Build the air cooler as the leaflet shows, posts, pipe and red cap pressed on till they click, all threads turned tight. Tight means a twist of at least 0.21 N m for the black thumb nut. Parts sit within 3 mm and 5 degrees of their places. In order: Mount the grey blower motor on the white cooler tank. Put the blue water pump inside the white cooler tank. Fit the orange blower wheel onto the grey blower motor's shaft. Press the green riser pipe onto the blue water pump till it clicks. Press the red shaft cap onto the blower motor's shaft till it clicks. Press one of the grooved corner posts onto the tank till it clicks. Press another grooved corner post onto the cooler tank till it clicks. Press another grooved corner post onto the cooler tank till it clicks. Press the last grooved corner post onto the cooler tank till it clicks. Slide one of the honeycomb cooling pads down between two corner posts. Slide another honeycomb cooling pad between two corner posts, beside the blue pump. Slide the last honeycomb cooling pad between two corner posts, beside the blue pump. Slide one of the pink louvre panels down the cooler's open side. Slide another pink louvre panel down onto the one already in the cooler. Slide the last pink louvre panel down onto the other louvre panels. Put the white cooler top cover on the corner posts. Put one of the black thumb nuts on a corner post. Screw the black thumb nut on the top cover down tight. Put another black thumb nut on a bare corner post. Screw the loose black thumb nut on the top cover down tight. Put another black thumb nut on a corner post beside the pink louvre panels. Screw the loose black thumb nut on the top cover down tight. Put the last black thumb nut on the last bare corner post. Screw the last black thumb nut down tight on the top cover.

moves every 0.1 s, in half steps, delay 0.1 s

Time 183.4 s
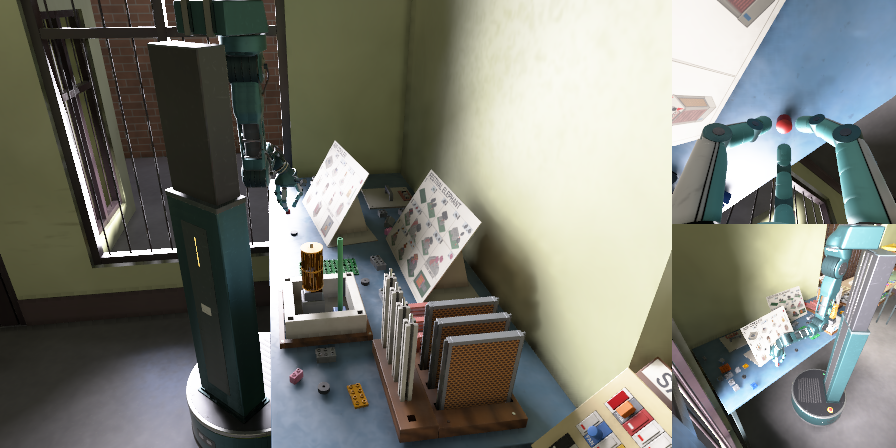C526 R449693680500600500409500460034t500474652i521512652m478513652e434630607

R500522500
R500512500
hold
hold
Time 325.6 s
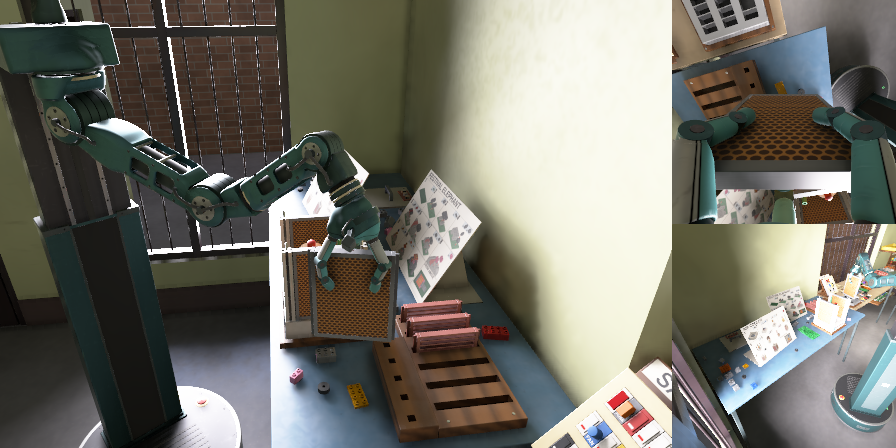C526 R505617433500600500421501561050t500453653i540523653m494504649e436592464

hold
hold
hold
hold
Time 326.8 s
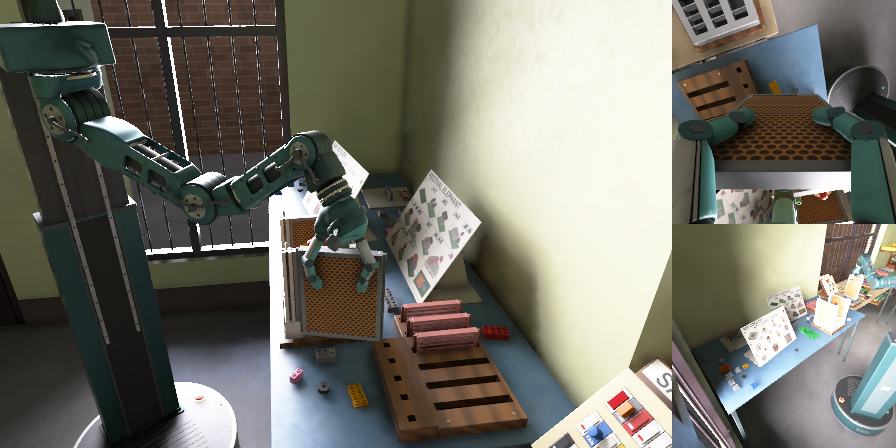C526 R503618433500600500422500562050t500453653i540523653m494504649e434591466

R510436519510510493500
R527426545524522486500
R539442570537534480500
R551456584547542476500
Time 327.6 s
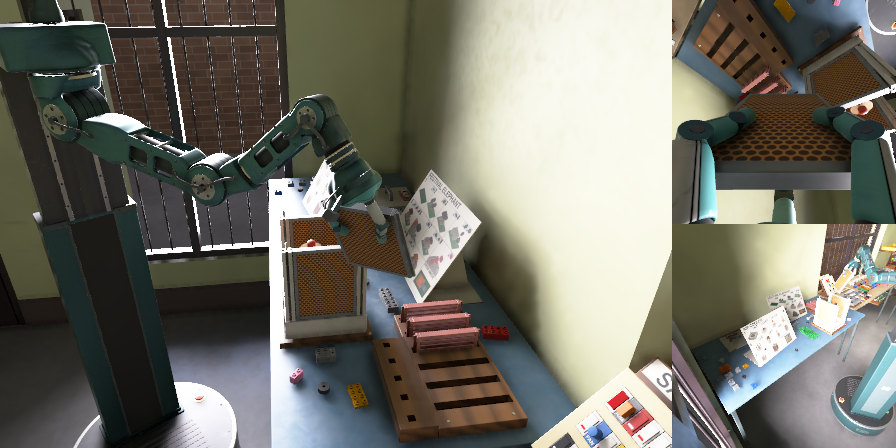C526 R519598459532586540454478586051t500453653i540523653m494504649e440581469

R561448575564560484500
R560444566566562488500
R559444557567564489500
R554446546567564492500
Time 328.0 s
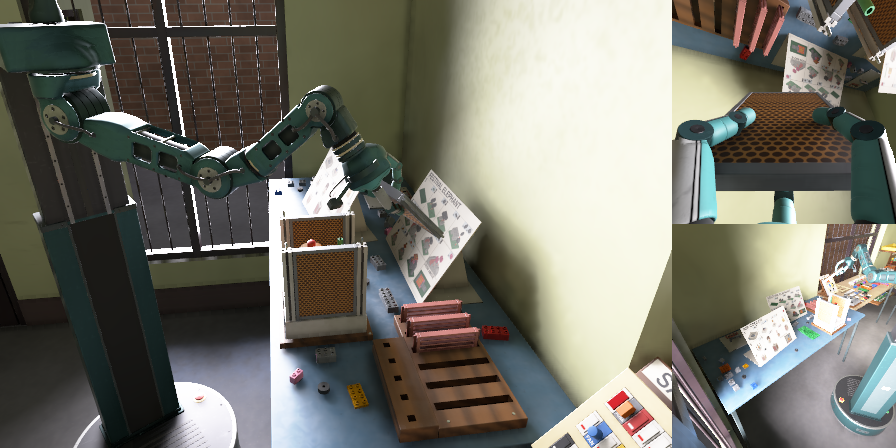C526 R533587474561559553487442580051t500453653i540523653m494504649e442579473

R549448535567564497500
R544454526568564501500
R536460519568566505500
R530472514568566508500
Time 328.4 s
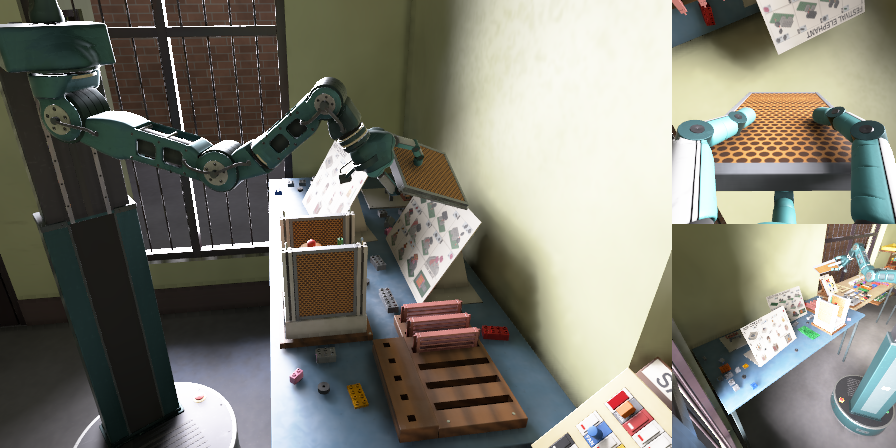C526 R543577481584535541515411544051t500453653i540523653m494504649e443577477

R524478511567566511500
R514488507566564516500
R506496506564564520500
R497510507564564525500
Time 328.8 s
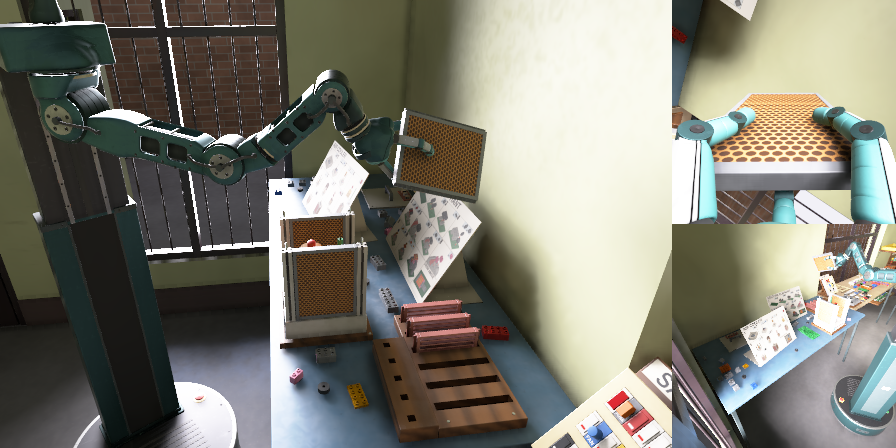C526 R548573482594530513532406487051t500453653i540523653m494504649e445575481

R489516509564564528500
R478522514560564533500
R471528521556564535500
R459534529556562538500
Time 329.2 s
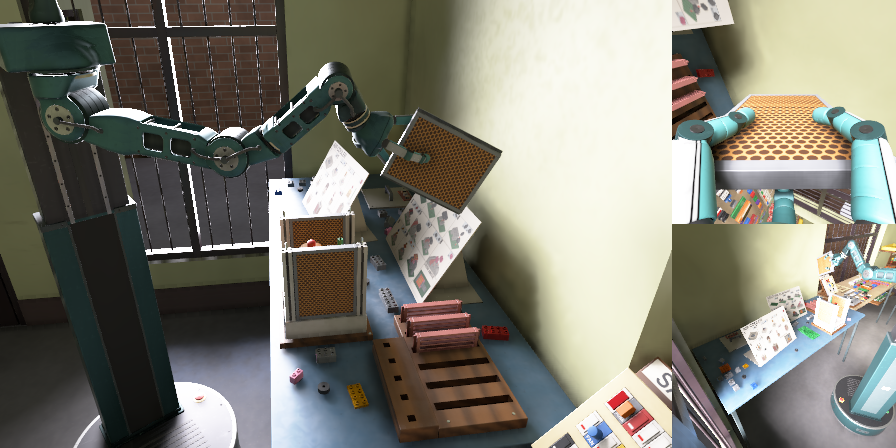C526 R545577484586550488531430435051t500453653i540523653m494504649e446572486

R452534536555562540500
R443532545554562546500
R434530553550562551500
R425526561547562553500
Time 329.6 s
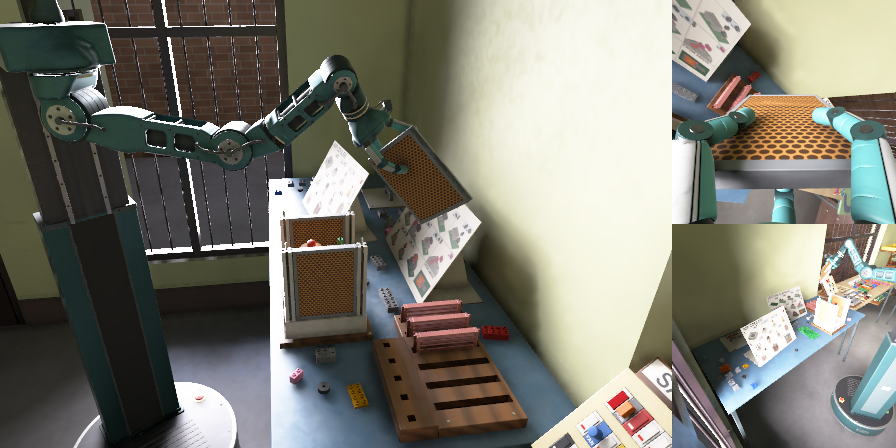C526 R534585492558579480510469406051t500453653i540523653m494504649e447569490

R421520566545560554500
R422512571541556552500
R427510567535548549500
R446524550524534537500
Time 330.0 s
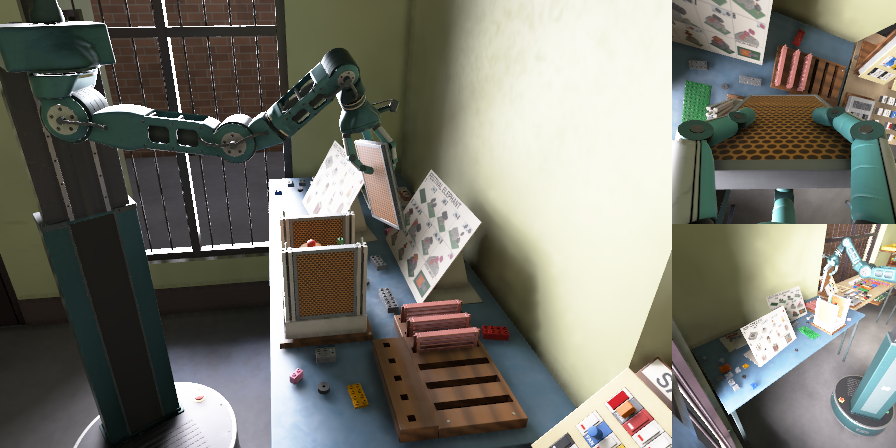C526 R517589507519598492476496403051t500453653i540523653m494504649e447568495

R468538531514522524500
R486530512
R495512503502502503500
hold
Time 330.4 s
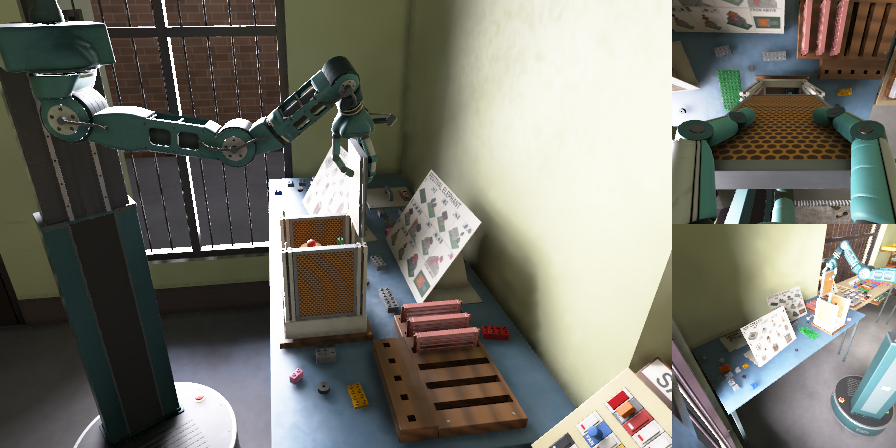C526 R511595513503600499463500407051t500453653i540523653m494504649e446572496

hold
R499498498500502500500
hold
hold
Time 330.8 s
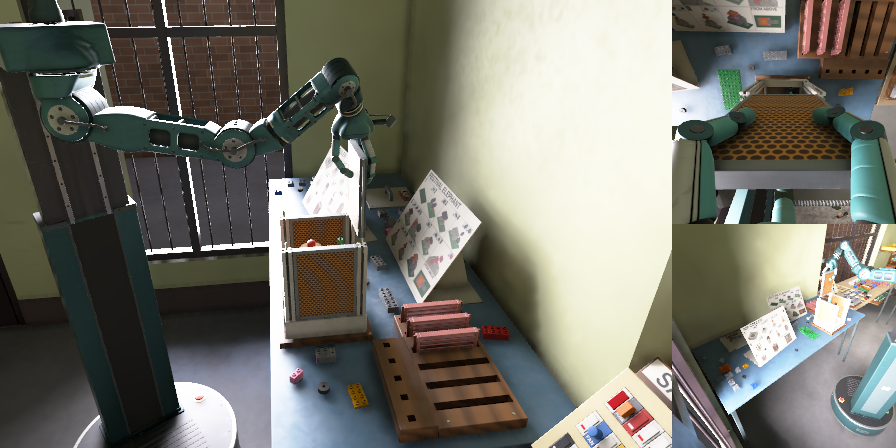C526 R511595513503600499463500407051t500453653i540523653m494504649e446572496

R501504497503500501500
R501506497506500501500
R499506496506500501500
R499506496504500499500
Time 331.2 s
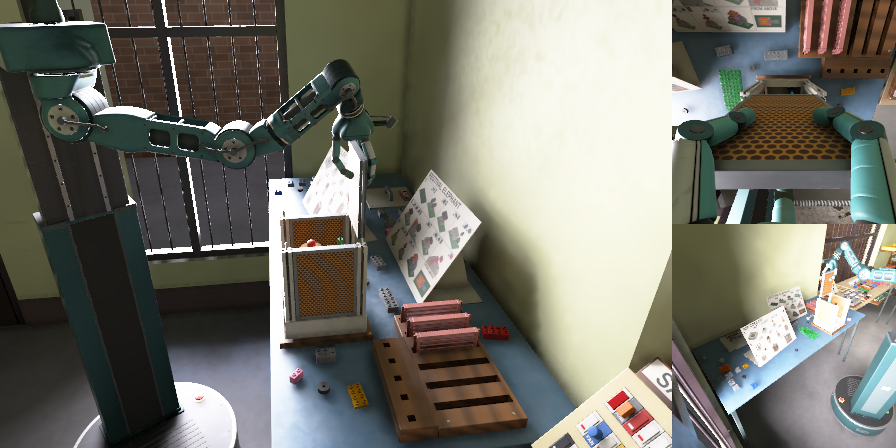C526 R511596513502600502463502407051t500453653i540523653m494504649e446572494

R499508498
R498510501
R500506500
R501504497
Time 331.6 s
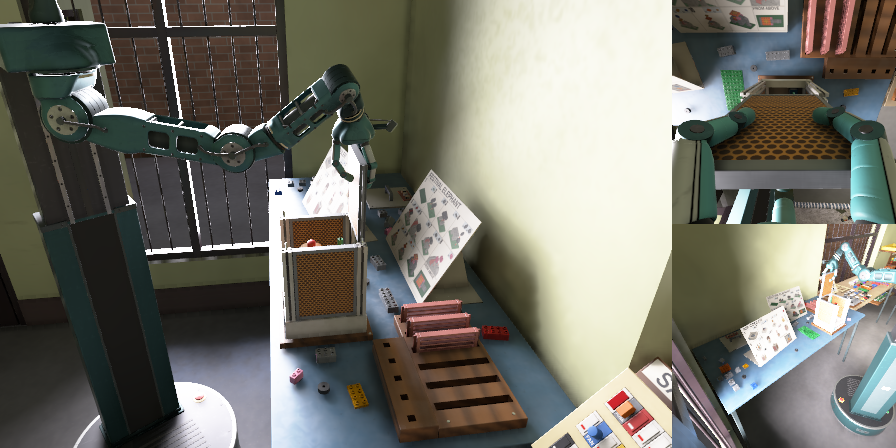C526 R511598512502600503463504407051t500453653i540523653m494504649e446574494

R499504498
R499506503497500499500
R498508508494500499500
R498508511493500500500
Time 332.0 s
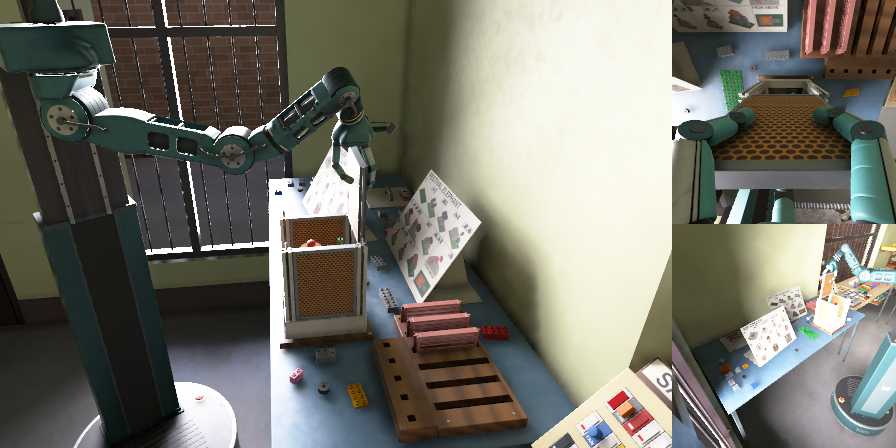C526 R511599512503600502463503407051t500453653i540523653m494504649e445575495

hold
hold
hold
hold
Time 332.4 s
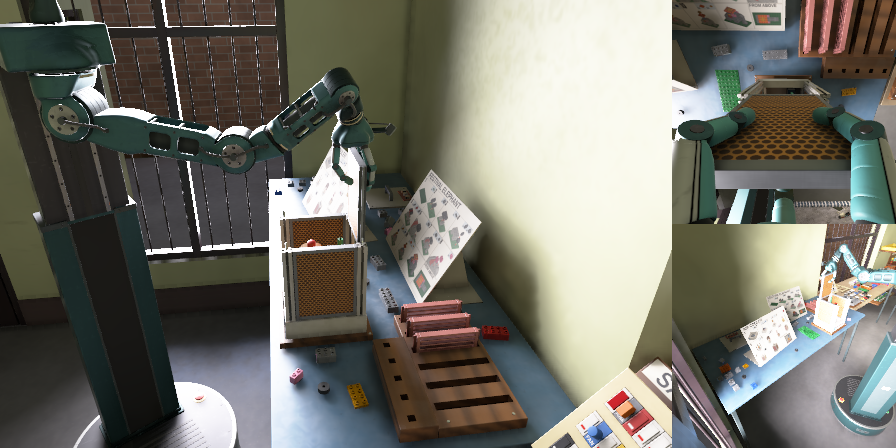C526 R511600513502600499463500407051t500453653i540523653m494504649e445576496

hold
R498526501
R498556501
R500584500
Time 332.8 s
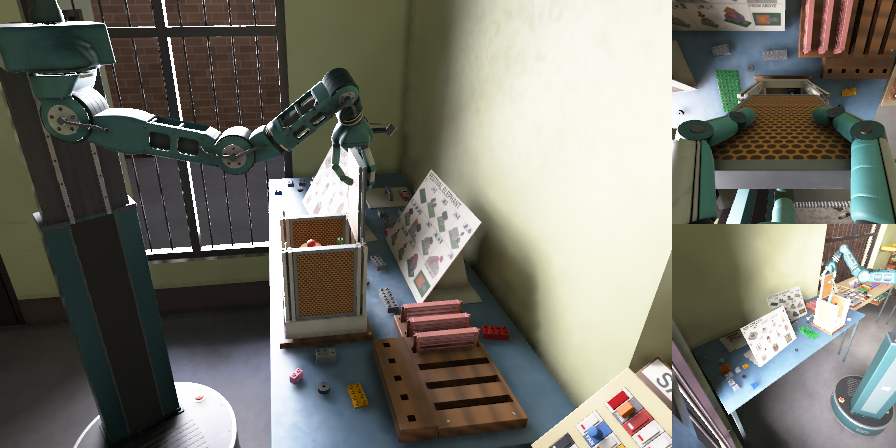C526 R510604513502600499463500407051t500453653i540523653m494504649e444579496

R502598499
R500610500
R498610501
R498600501
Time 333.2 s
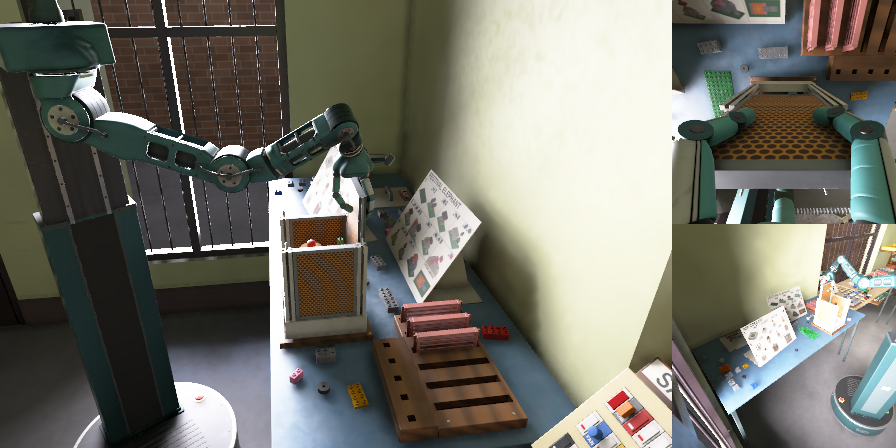C526 R511624513502600499463500407051t500453653i540523653m494504649e440590496

R500590500
R500572500
R500556500
R500540500
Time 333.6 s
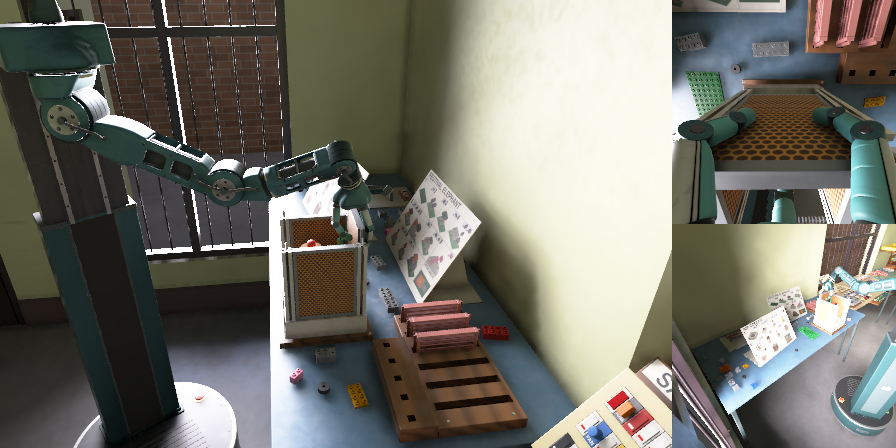C526 R510642513502600499463500407051t500453653i540523653m494504649e437596496

R500530500
R501522502
R500516500
R500508500
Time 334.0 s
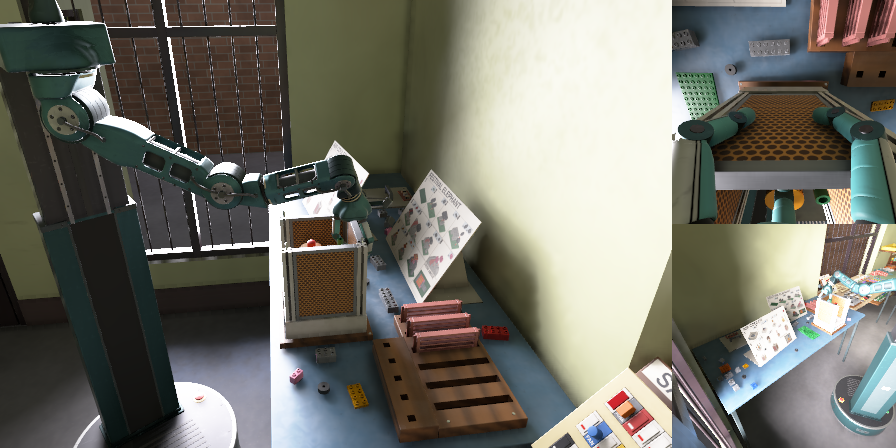C526 R510648513502600499463500407051t500453653i540523653m494504649e437597496

R500504500
hold
hold
Rm494503500
hold
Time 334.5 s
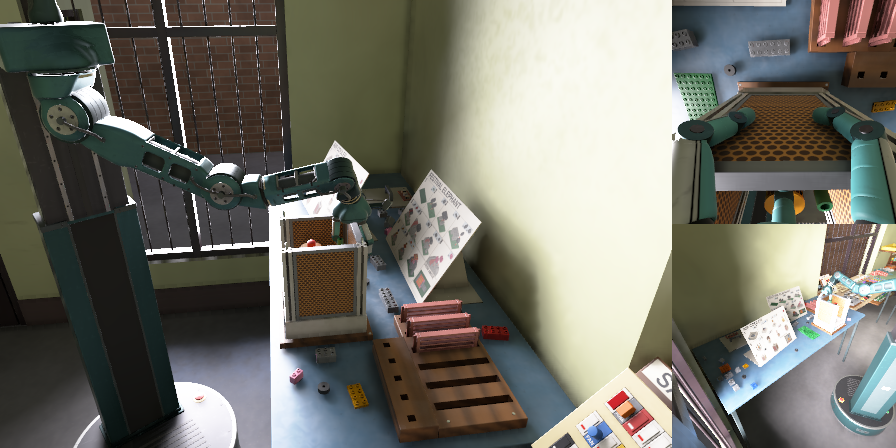C526 R511648513503600499463501407051t500453653i540523653m493504649e437597496

Rm494503500
Rm494503499
Rm494503499
Rm493504500
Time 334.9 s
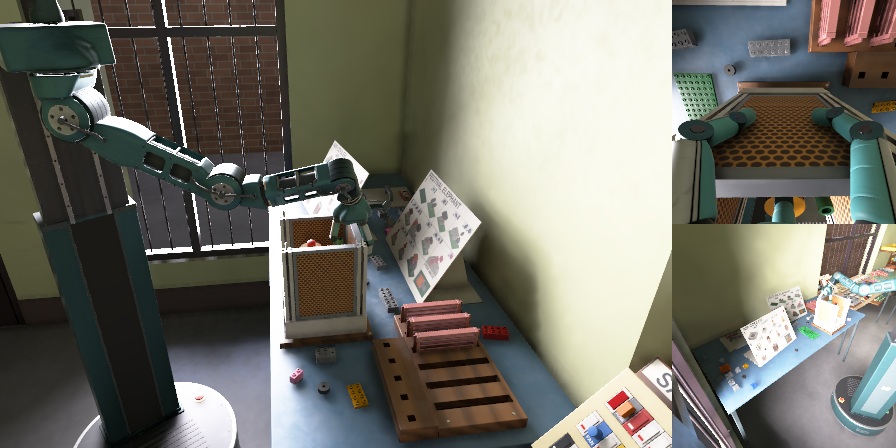C526 R511649513503600499463500407055t500454652i539523653m486508648e437597496

Rm491505502
Rm492504502
hold
hold
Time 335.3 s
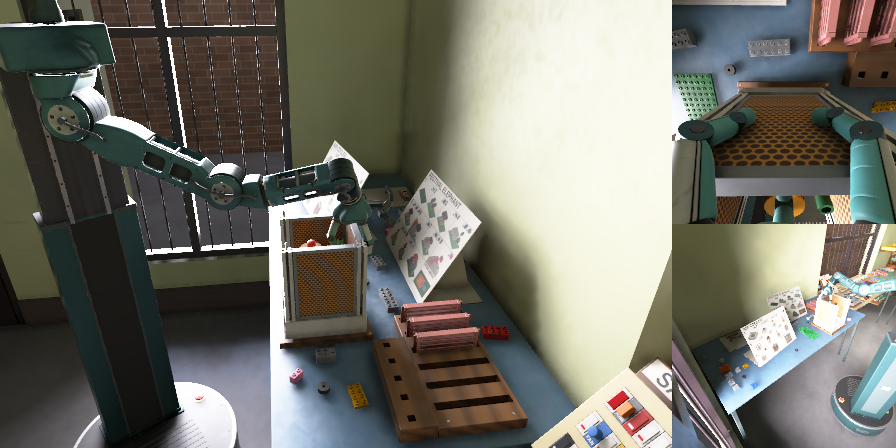C526 R511649513502600499463500407062t500454652i539523653m477513650e437597496

hold
R503498501
R504494502
R504484502
R500474500m500500502
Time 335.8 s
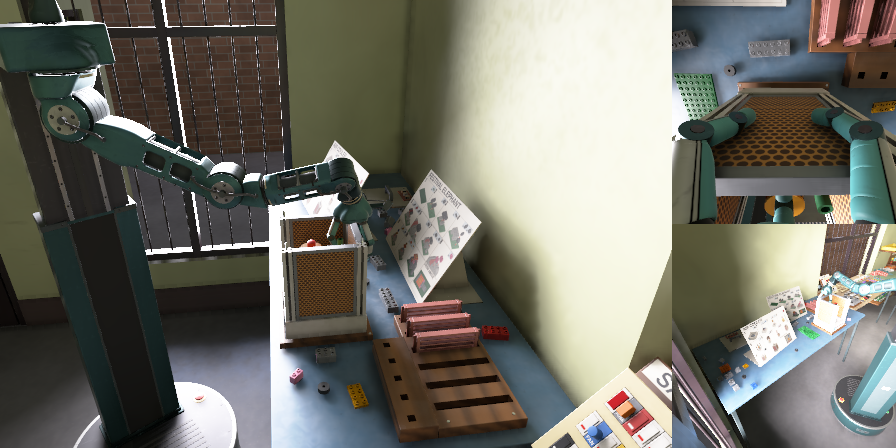C526 R511648513502600499463500407062t500454652i539523653m476514650e437596496

R500462500
R500452500m500500502
R500436500
R500424500
